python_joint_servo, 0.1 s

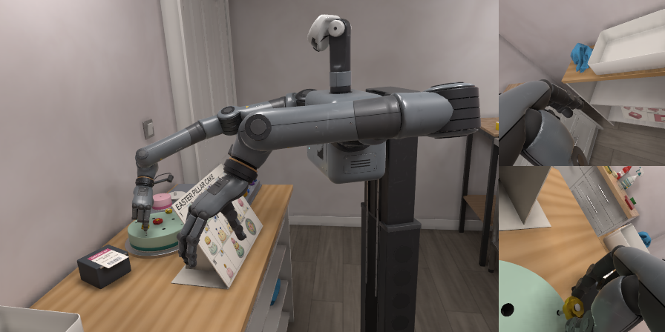R joints 79 33 -93 35 149 -57 -98, 719 -150 114, 22 5 -97, -2 100 5, 12, tips 16 25 124, 25 62 125, 6 45 64, -14 43 57. L joints 101 126 -102 114 -98 57 -143, 463 461 327, 0 0 -100, -91 -42 0, 96, tips 17 13 122, 29 -106 123, 6 -107 125, -18 -107 121. Torso joints 753. Base. Camera 442 1119 671, -9 -95 -29, -99 11 -8
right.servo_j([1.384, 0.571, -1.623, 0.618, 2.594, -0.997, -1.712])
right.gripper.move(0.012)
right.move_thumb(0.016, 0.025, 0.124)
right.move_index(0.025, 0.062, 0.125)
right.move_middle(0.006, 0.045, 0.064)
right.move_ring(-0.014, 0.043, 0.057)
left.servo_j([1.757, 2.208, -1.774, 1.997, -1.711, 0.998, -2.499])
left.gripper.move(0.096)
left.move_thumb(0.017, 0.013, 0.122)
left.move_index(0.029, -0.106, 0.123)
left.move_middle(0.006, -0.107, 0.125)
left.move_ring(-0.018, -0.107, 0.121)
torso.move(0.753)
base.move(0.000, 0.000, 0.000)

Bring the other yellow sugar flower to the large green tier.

right.servo_j([1.359, 0.580, -1.561, 0.636, 2.527, -0.997, -1.694])
right.gripper.move(0.000)
right.move_thumb(0.018, 0.034, 0.122)
right.move_index(0.024, 0.053, 0.122)
right.move_ring(-0.013, 0.042, 0.057)
left.servo_j([1.758, 2.208, -1.772, 1.998, -1.712, 1.000, -2.498])
